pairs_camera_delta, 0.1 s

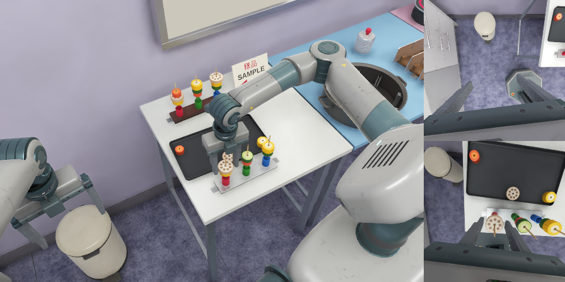R 43 81 1092, 3 62 78, 92 -32 22, 61. L -319 192 781, 3 63 78, 81 -48 35, 128. Base. Camera 1014, -3 -63 -78

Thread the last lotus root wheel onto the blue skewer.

R: position x=-8 y=-21 z=+10 | L: position x=+0 y=+0 z=+0 rotation rx=+0.0 ry=-0.1 rz=+0.0 | base forward=+0 left=+0 turn_left=+0.0
